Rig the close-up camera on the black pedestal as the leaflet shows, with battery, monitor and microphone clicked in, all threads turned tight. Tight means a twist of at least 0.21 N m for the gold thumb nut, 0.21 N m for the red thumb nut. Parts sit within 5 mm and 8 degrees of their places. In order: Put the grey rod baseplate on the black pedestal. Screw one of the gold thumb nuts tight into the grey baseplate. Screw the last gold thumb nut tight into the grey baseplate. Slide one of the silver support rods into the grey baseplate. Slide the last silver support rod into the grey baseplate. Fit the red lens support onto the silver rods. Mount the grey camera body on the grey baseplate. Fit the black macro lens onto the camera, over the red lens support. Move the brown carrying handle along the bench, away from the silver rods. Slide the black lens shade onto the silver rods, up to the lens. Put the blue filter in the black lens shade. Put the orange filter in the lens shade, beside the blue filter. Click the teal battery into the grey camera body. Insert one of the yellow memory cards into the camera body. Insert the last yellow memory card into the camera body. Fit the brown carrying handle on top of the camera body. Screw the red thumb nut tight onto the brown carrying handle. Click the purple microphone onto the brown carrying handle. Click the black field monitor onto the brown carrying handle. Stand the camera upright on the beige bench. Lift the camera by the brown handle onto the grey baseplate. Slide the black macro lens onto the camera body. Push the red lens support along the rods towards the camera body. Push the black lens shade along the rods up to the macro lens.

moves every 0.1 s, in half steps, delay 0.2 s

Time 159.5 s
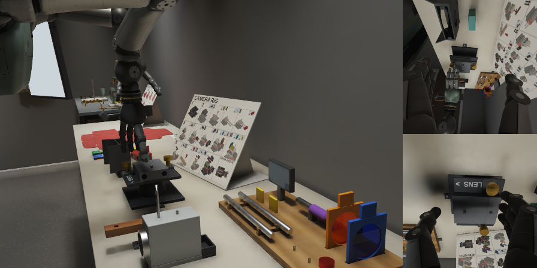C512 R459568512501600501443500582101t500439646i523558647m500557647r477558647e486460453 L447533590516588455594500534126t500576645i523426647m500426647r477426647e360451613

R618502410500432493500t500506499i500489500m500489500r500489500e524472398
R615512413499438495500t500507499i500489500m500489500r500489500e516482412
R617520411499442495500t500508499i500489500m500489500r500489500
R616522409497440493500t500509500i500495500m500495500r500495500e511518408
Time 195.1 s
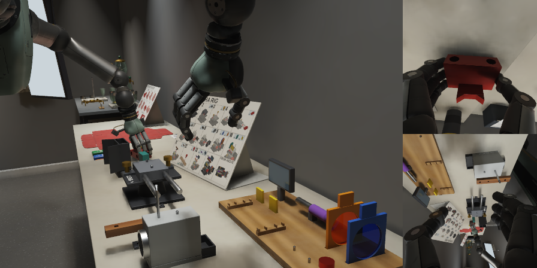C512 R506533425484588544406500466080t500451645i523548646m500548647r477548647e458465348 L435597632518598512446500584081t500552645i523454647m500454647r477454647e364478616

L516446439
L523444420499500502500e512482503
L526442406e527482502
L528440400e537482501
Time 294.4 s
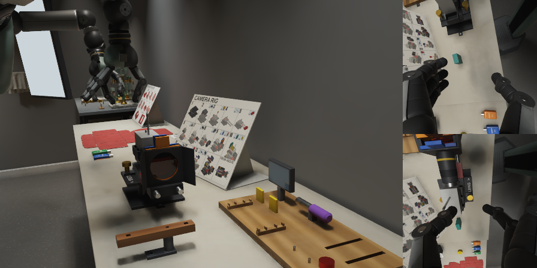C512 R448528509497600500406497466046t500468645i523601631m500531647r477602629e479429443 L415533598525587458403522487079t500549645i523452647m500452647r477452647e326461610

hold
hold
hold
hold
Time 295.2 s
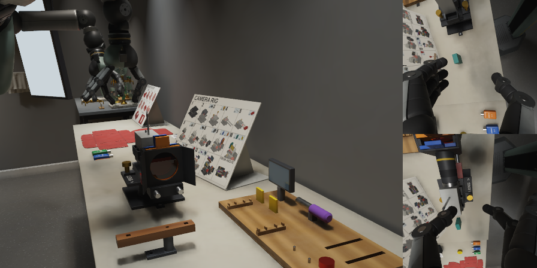C512 R449528509497600501406497466046t500468645i523601631m500531647r477602629e478429444 L416533598525588459403522487079t500549645i523452647m500452647r477452647e326462609

Lt500504501i500492500m500497500r500493500
Lt500512502i500480499m500489501r500475498
Lt500517502i500457490m500480501r500463493
Lt500519500i500458487m500478499r500456484
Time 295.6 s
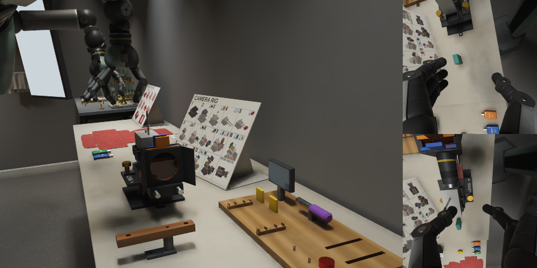C512 R449528508497600501406497466046t500468645i523601631m500531647r477602629e478429444 L416533598525588459403522487087t500553646i523445647m500449647r477444647e326462609

Li500467485m500484498r500470486
Lt500511498i500483488r500482489
Lr500492494
Lm500499500
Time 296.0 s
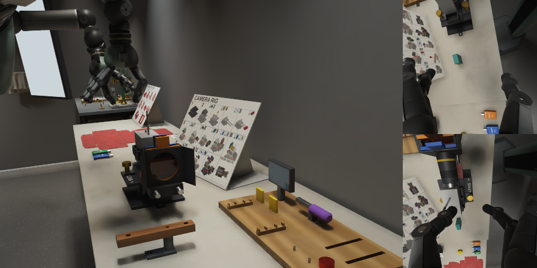C512 R449528508497600501406497466046t500468645i523601631m500531647r477602629e479429444 L416533598525588459403522487126t500571646i523400632m500427647r477401633e326462609

Rt500498500m500502500 Lt500500499m500502500
R497496497t500495500m500505500 L504506495504506498500t500495500m500506501
R498494496t500491500m500508500 L514516491510514498500t500491500m500509500
R501492496t500489500m500511500 L529534485518528494500t500490500m500510500
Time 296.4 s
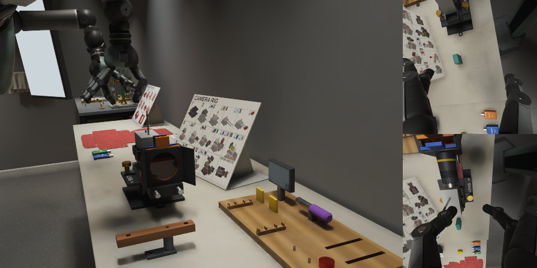C512 R449528508497600501406497466049t500466645i523601631m500532647r477602629e478429444 L416534598525588459403522489126t500573645i523402633m500429647r477398629e327461609

R501488496t500488500m500512500 L544554480527542494500t500490500m500511500
R506486490502500501500t500489500m500510500 L561576476535560493500t500492500m500511500
R514486481504498501500t500493500 L572590472542572494500t500493500m500504500e635484501
R530490462507496504500 L577598469541578499500t500494500m500504500e656488488
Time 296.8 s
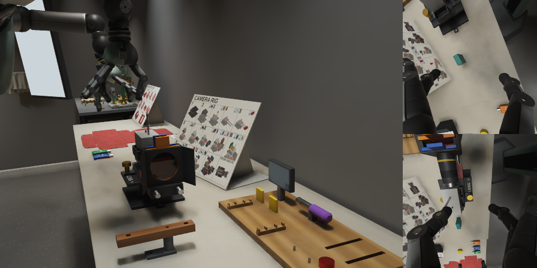C512 R450526507496600501406497466075t500453645i523601631m500546647r477602629e478428442 L428549594515595473409524533100t500561646i523402633m500443647r477398629e342459611

R546496442510496506500 L576596468538580502500t500499500m500505500e661500473
R564504420515496507500 L566588470533572505500t500487502i500498498m500530499r500502502e650510461
R577510402518494507500 L554572475526558507500t500502499i500495496m500501500r500500499e625518457
R585512393519492509500 L536556483517540504500t500500499e584530467
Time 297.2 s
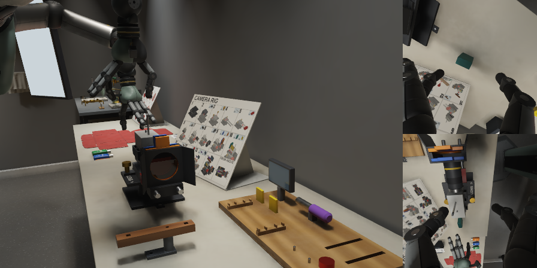C512 R459525497492599509407496463079t500451645i523601631m500547647r477602629e483431421 L442567589504600492436509577087t500557646i523402633m500452647r477398630e375458606

R586514392520492507500 L520540489509524502500t500499498i500496496m500490499r500498498e543538484
R586514392520492507500 L507526495t500499499i500497497m500494499r500496496
R585514396520492507500 L499516502503502500500i500497497r500496496
R586516398520492507500 L497508503501500498500i500497498
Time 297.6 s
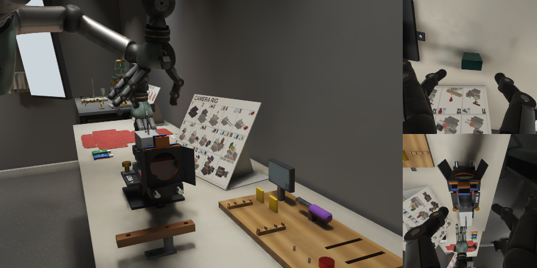C512 R481529471484595526410497456079t500451645i523601631m500548647r477602629e479445384 L448578586500600500454500589088t500554645i523401632m500449647r477400632e387464601

R584516401518492507500e461548429 L499504502t500501500r500496496
R569514414516494506500e470530455 Li500497497r500496496
R555510434513496503500 Li500498498
R537506455509496502500
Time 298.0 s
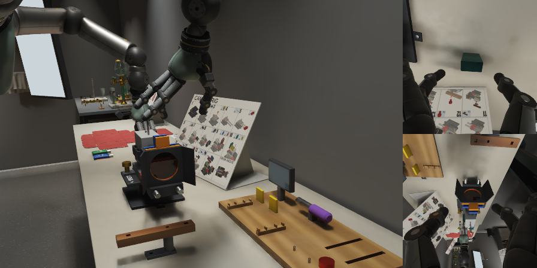C512 R496532453477590537413498452079t500451645i523601631m500548647r477602629e469457366 L448579587500600500454500589089t500554645i523399630m500447647r477400632e388465601

R519502475504498501500
R509498489
R500498497
hold
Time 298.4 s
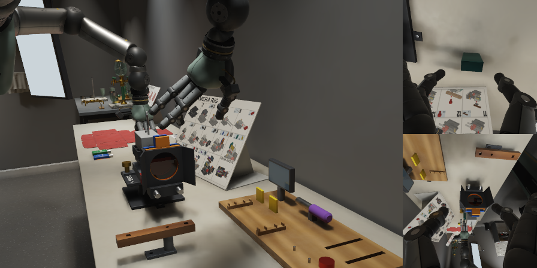C512 R503533446475588541413499450079t500451645i523601631m500548647r477602629e468459363 L448579587500600500454500589090t500555645i523397629m500447647r477401632e388465601

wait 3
R497496503
R495496506 L496500502
L495500503
hold
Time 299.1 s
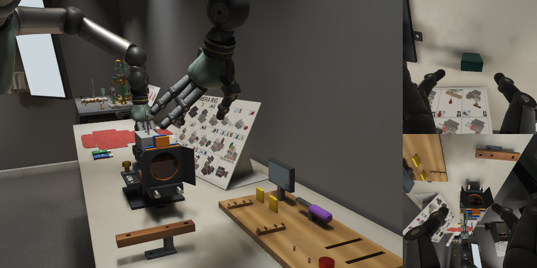C512 R503533446476588541413499450079t500451645i523601631m500548647r477602629e468459364 L448579587500600500454500589090t500555645i523397629m500447647r477401632e388465601

hold
R497498500
Lt500498500m500502500r500497497
L497502500t500494500m500505500
L497508500t500491500m500509500
L494518500t500489500m500511500
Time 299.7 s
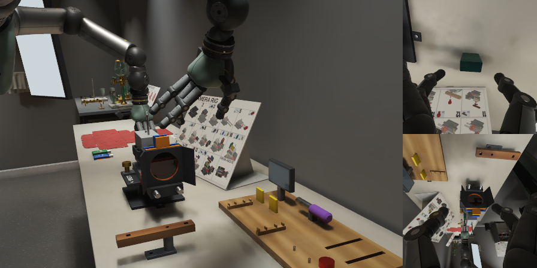C512 R502533447476588541413499450079t500451645i523601631m500548647r477602629e468459364 L447579587500600500454500589088t500554645i523397629m500448647r477401632e387466602

L494528500m500512500
L494534500t500494500m500512500
L494538500t500495500m500512500
L497530500t500494500m500512500
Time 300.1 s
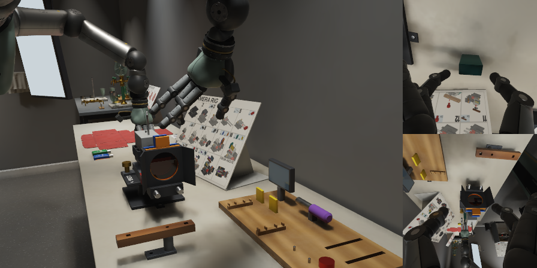C512 R502533447476588541413499450079t500451645i523601631m500548647r477602629e468459364 L447584587500600500454500589066t500544645i523397629m500460647r477401633e388469601

L497520500t500492500m500510500
R497498500 Lt500490500m500505500
L496502502498498499500t500489500m500499500
L497500500498500499500t500493499i500501501m500512497r500497497
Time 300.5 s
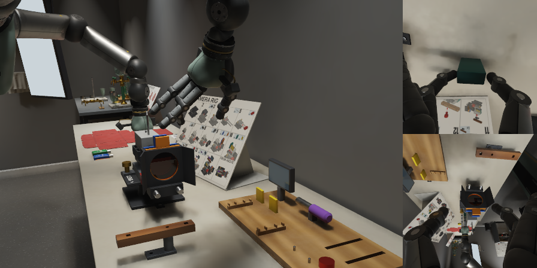C512 R502533447476588541413499450079t500451645i523601631m500548647r477602629e468459364 L447590587500600500454500589048t500538645i523397629m500472647r477401633e389472601

Lt500477493i500505504m500539483r500499499
Lt500463483i500506505m500557463r500502502
Lt500457479i500506505m500559456r500504503
Lt500456479i500506505m500559456r500505504
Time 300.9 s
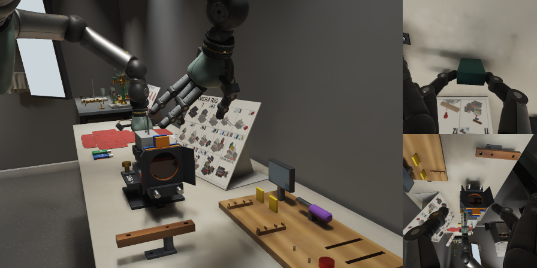C512 R502533447476588541413499450079t500451645i523601631m500548647r477602629e468459364 L447590587501600500454500589043t500534645i523400631m500473646r477402634e389472601

Li500506505r500505504
Li500507505r500506504
Li500507504r500504502
hold
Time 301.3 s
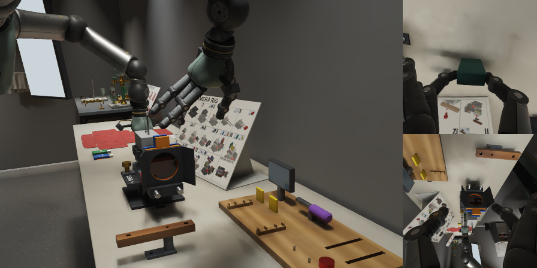C512 R502533447476588541413499450079t500451645i523601631m500548647r477602629e468459364 L447590587501600500454500589042t500533644i523406637m500473646r477408638e389472601

L497496500i500506503r500504502
L497490500i500507504r500507504
L497482500
L497472500i500506503r500506503
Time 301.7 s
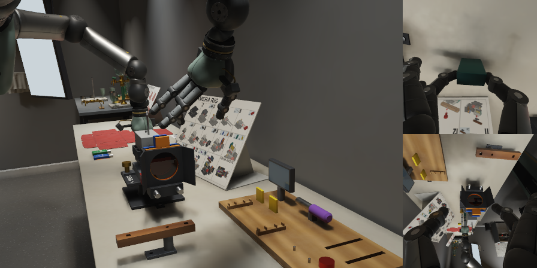C512 R503533447476588541413499450079t500451645i523601631m500548647r477602629e468459364 L447590587501600500454500589042t500533644i523414641m500473646r477413640e389472601

L497458495500508500500
L498446487500520500500
L500436476502536501500i500502501r500503501e504452495
L498428466500552503500e508446491
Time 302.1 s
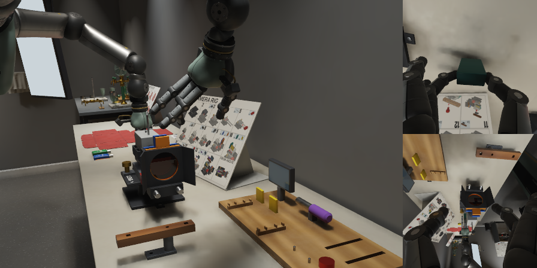C512 R502533447476588541413499450079t500451645i523601631m500548647r477602629e468459364 L447583586501600500458501591042t500533644i523421645m500473646r477420644e387467602

L497422455499568502500e508442488
L494424449499578502500e507440485
L489432445499580502500e510446482
L486442446499578502500e511454481
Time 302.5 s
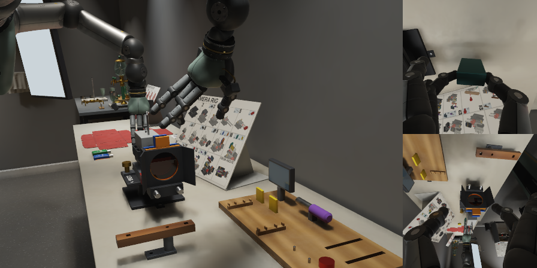C512 R503533447476588541413499450079t500451645i523601631m500548647r477602629e468459364 L447568578500600500500500600042t500533644i523422645m500473646r477422645e388454600

L492454445500574500500e516462479
L497464442500572500500e526470473
L510474434499570502500e539474465
L522478429499566502500e548478457
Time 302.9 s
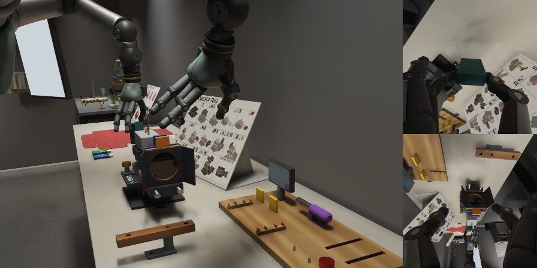C512 R502533447476588541413499450079t500451645i523601631m500548647r477602629e468459364 L445556565500600500556500583042t500533644i523422645m500473646r477422645e390445595

L527484433499558502500e549484455
L526492440499546502500e547492458
L520500456498532499500e536498468
L511506472498520499500
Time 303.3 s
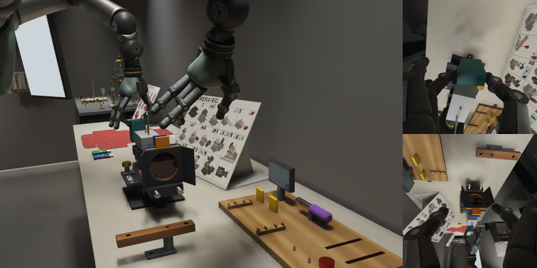C512 R503533446476588541413499450079t500451645i523601631m500548647r477602629e468459364 L451552549499600500590501544042t500533644i523422645m500473646r477422645e400441586

L503508487500510500500
L498508496
L497506500
L497502500
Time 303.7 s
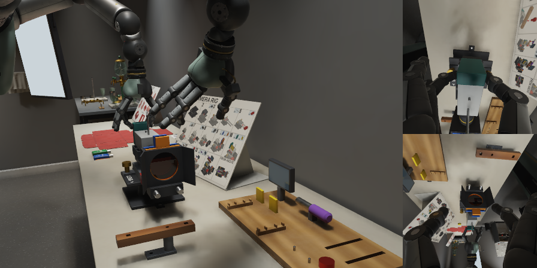C512 R502533447476588541413499450079t500451645i523601631m500548647r477602629e468459364 L453554545499600500594501535042t500533644i523422645m500473646r477422645e404442583

hold
L497498500
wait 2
L497498500498500499500
L498498496
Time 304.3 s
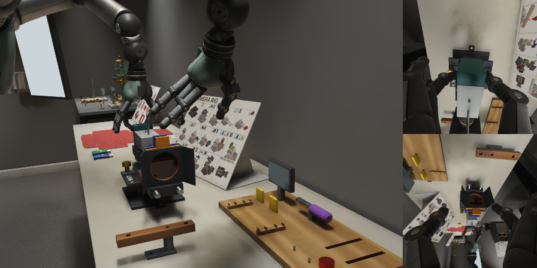C512 R503533447476588541413499450079t500451645i523601631m500548647r477602629e468459364 L453555544499600500594501535042t500533644i523422645m500473646r477422645e404442583

L500498494498500499500
L501498493497500497500
L501500493497500497500
L501502493497500497500
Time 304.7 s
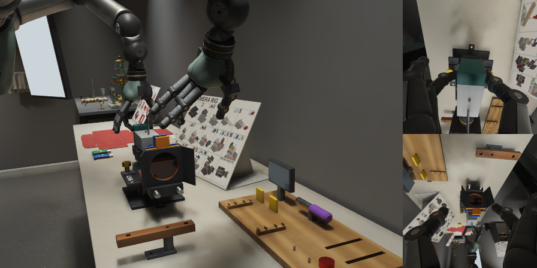C512 R503533447476588541413499450079t500451645i523601631m500548647r477602629e468459364 L454555544500600499594501535042t500533644i523422645m500473646r477422645e404443583

L500504494
L498506499498500499500
L497508500
L497506500
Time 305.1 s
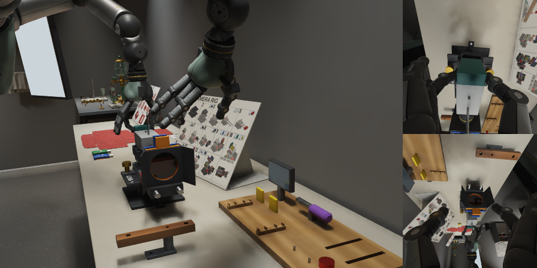C512 R503533447476588541413499450079t500451645i523601631m500548647r477602629e468459364 L455556542501600497594500535042t500533644i523422645m500473646r477422645e405444584

L497504500
L496502502
L496502502
L497502500
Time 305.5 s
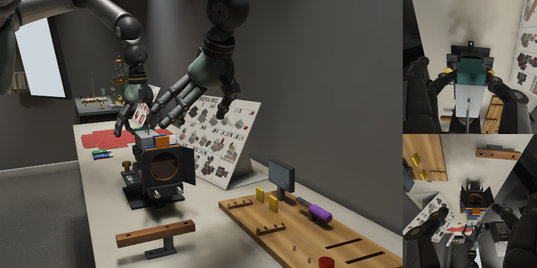C512 R503533447476588541413499450079t500451645i523601631m500548647r477602629e468459364 L455558542501600497594500535042t500533644i523422645m500473646r477422645e405445584

L497504500
L496506499
L496508499
L496508502
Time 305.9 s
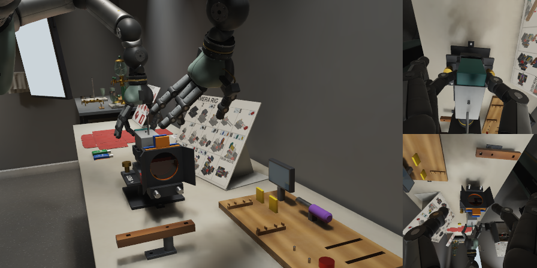C512 R503533447476588541413499450079t500451645i523601631m500548647r477602629e468459364 L455559542501600497594500535042t500533644i523422645m500473646r477422645e405446584

L496506502
hold
hold
L497498500
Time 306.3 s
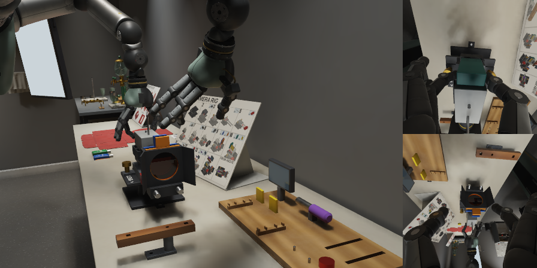C512 R503533447476588541413499450079t500451645i523601631m500548647r477602629e468459364 L455561542501600497594500535042t500533644i523422645m500473646r477422645e406447584

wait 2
L497502500
L497506500
L497512500
L496518502
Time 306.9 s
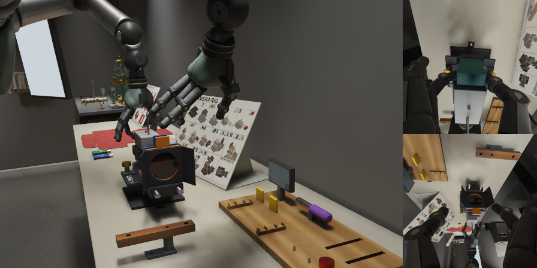C512 R502533447476588541413499450079t500451645i523601631m500548647r477602629e468459364 L455561542501600497594500535042t500533644i523422645m500473646r477422645e406448584

L496522502
L497522500
L496524502
L496524502
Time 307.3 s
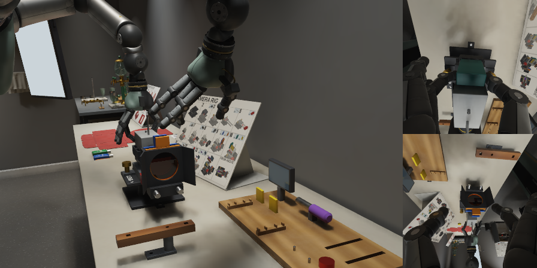C512 R502533447476588541413499450079t500451645i523601631m500548647r477602629e468459364 L455563542502600497594500535042t500533644i523422645m500473646r477422645e407449584

L496524502
hold
L494512500
L494504500
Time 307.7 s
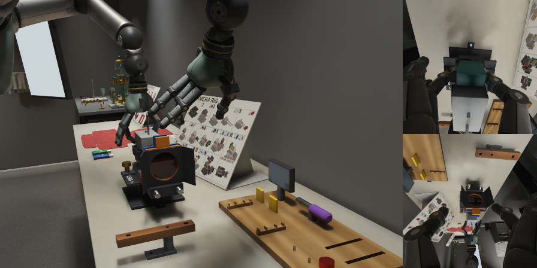C512 R502533447476588541413499450079t500451645i523601631m500548647r477602629e468458364 L455565542502600497593500536042t500533644i523422645m500473646r477422645e407450584

L496498502
L496494502
L494492500
hold
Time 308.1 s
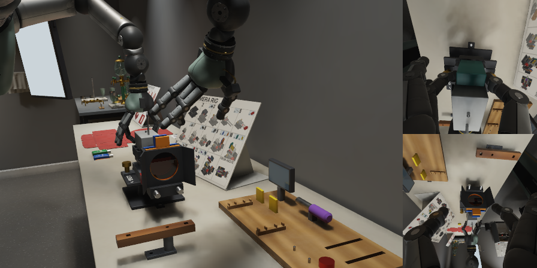C512 R503533447476588541413499450079t500451645i523601631m500548647r477602629e468459364 L455564542501600497594500535042t500533644i523422645m500473646r477422645e407450584

hold
L497494500
L497498500
hold
hold
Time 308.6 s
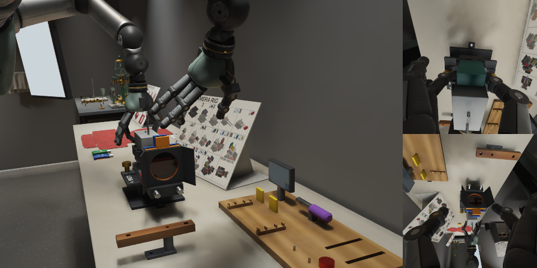C512 R503533447476588541413499450079t500451645i523601631m500548647r477602629e468459364 L455564542501600497593500536042t500533644i523422645m500473646r477422645e407450584

hold
R502506510500494494500t500502500i500502498m500499500 L496494502t500461482m500556463
R510516519501486487500t500505500m500496500 Lt500481495m500530489
R521532534500474476500t500509500m500492500e528498532 Lt500499500m500500501
R532548549499462467500t500511500m500490500 Lt500501500
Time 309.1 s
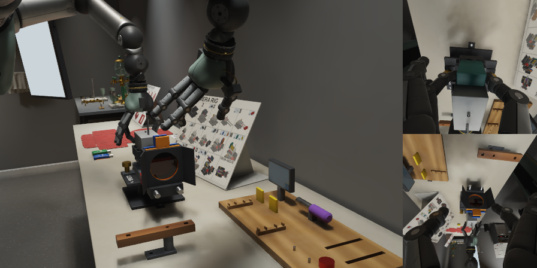C512 R504535449478589540416503446077t500452645i523600631m500547647r477602629e469458365 L455564542501600497593500536043t500534644i523422645m500473646r477422645e407450584

R546566566494448458500t500509500m500489500 Lm500499500
R556578578492438451500t500500501m500499500e562500599
R560586587488432450500t500511499i500501499m500482497r500498502e562510612 Lt500501500m500499499
R563590589484428449500t500501500i500502498m500499500r500501500 L497498500t500505500i500495498m500495499r500495498
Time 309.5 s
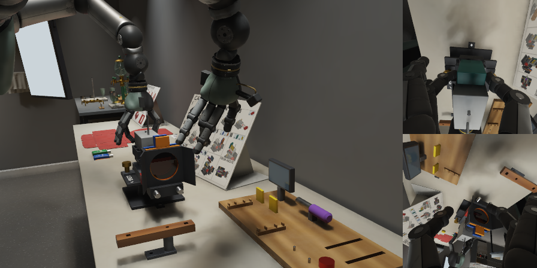C512 R515549462491595531446522419058t500461645i523600631m500536647r477602629e480457381 L455564542501600497594500535048t500536644i523422645m500470647r477422645e406449584

R561586588478428452500t500504500m500497500 L497494500t500510500i500486492m500488499r500487493
R560584584476430455500t500501500i500504496e538538642 L497488500t500512500i500486492m500486499r500486492
R552574574478440465500e523544623 L496482502t500512500i500487491m500487500r500486492
R542566558480450472500e512550606 L494474500i500487491m500491500r500488491
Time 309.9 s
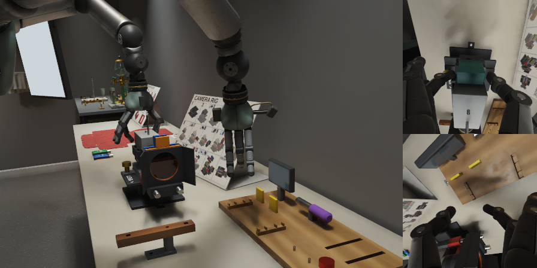C512 R529569481512598517504517401049t500465645i523599632m500532646r477602630e491462410 L455562542501600497594500535064t500543644i523412640m500461646r477413640e406449584

R531550540484466478500e504546578 L488466508498498499500i500490492r500490492
R519536524491480486500e501542548 L482458521494498498500t500501500i500493494r500493494
R509522514495490493500e499534528 L468454543491496495500
R503516503e499530513 L452456564487494494500i500498498
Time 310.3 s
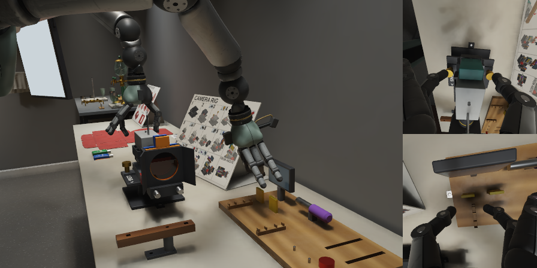C512 R537582490523597510533502406049t500466645i523600632m500532646r477602630e492471426 L453556545502600495593500536080t500550644i523401632m500453646r477400631e401445587

R502506501 L437458588482492490500i500498498r500499499
R497502500 L426460603478492489500
R497498500 L420458610475490489500e323520563
L420458610474490488500i500498498e327540543
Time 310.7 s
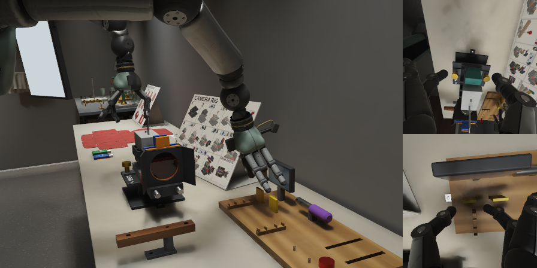C512 R538584491523597510534501406049t500466645i523600632m500532646r477602630e492474427 L439545565511597481591498542080t500550644i523403634m500452646r477398629e372444604

L424460606475490489500e338572531
L428462601477490490500i500497497
L437468591480492493500
L452472570484494494500i500495496
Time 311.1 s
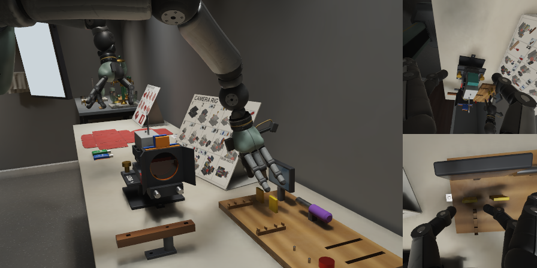C512 R538584491524597510534501406049t500466645i523600632m500532646r477602630e492474427 L424538587521592466587498549080t500550644i523405636m500452646r477398629e335456610

L468480546490496496500
L482488524494498498500
L491494511i500496496
Li500496497
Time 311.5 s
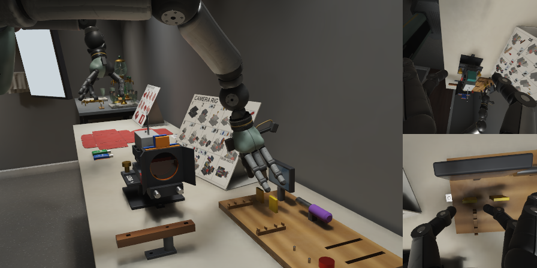C512 R538584491524597510534501406049t500466645i523600632m500532646r477602630e492475427 L416533598526587458586499551080t500550644i523401632m500452646r477398629e326460609

hold
hold
hold
hold
